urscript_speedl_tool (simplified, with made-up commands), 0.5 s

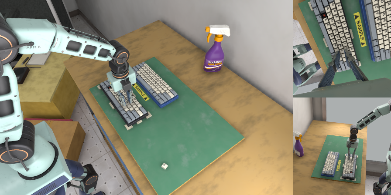R -148 713 575, -4 100 7, 87 0 50, 19. Base. Camera 1754, -6 77 63, 100 8 0

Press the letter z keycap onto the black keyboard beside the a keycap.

speedl(in_tool([-0.264, -0.005, -0.027, -0.05, -0.13, 1.00]), a=5)
rq_move(200)
set_base([0.000, 0.000, 0.000])
